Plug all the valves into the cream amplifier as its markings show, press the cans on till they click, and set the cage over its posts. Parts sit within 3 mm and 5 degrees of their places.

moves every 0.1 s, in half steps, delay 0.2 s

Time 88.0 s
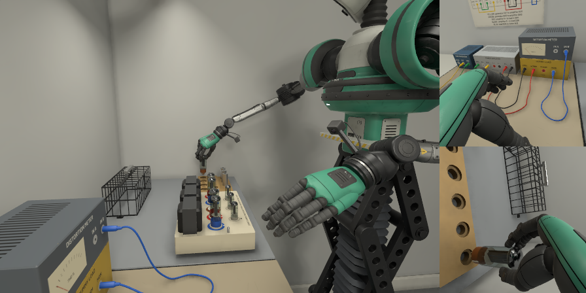C511 R476567548465587535429500429028t515523624i524567626m507565626r490540559l479540553e584487558 L532555355447581526571525566096t515512623i521394624m504394625r487393622l472396602e660523358

R516446392498510499500r500501498l500501499
R516452392498510499500
R516454392496510498500
R516458390496510498500r500502499l500501499
R515460388498510499500
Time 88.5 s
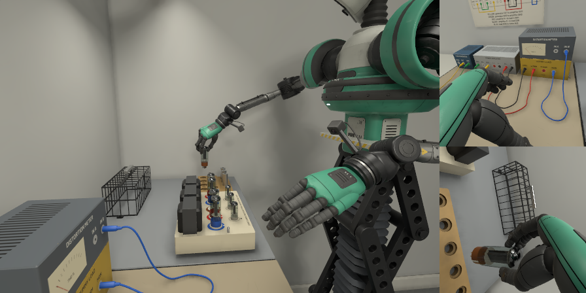C511 R480553522469587537424500436028t515523624i524567626m507565626r490542556l478541551e584487558 L532555355447581526571525566096t515512623i521394624m504394625r487393622l472396602e660523358

R516464386499508497500
R516466386499508497500
R518468386499508497500
R519472385498510499500
R519474385498510499500
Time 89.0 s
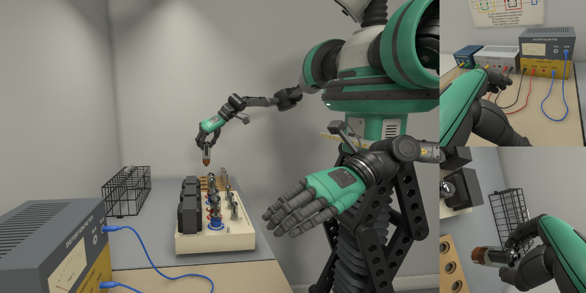C511 R484544493473588538418500442028t515523624i524567626m507565626r490543555l478542551e575505548 L532555355447581526571525566096t515512623i521394624m504394625r487393622l472396602e660523358

R518478382498510499500
R518482382499508497500
R518490382499508497500
R519498385499508497500
R519514385498510499500t502516496
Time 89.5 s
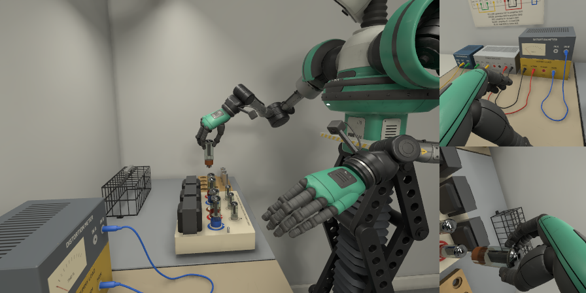C511 R488539464477589539414500449028t515523624i524567626m507565626r490543555l478542551e560520525 L532555355447581526571525566096t515512623i521394624m504394625r487393622l472396602e660523358

R518532393498510499500
R514566424498508499500e496522440
R508594460498506499500
R503600488500504500500
R503586499498502499500
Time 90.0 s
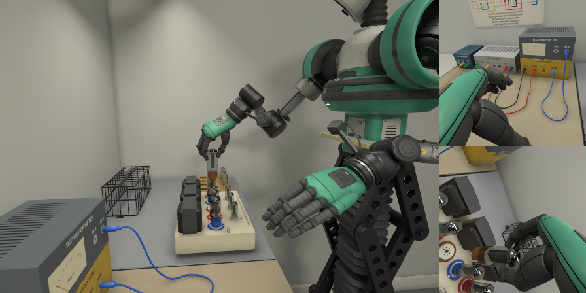C511 R492548439481590540410500456028t516523624i524567626m507565626r490544555l478542551e556526506 L532555354447581526571525566096t515512623i521394624m504394625r487393622l472396602e660523358

R502558501
R502532501
R500512500
hold
hold
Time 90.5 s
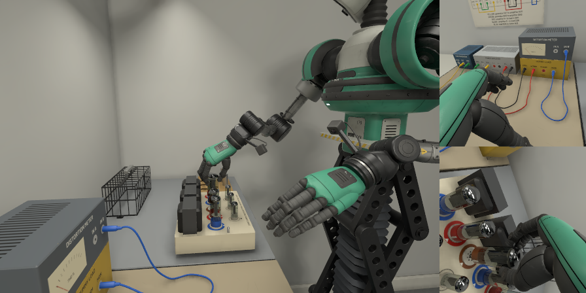C511 R492564439482590539409500458028t516523624i524567626m507565626r490544555l478542551e560529506 L532555355447581526571525566096t515512623i521394624m504394625r487393622l472396602e660523358

hold
R500500500502500501500
R498500499504500502500
R498502499506498500500
R498502499506498500500
R500502500506498500500
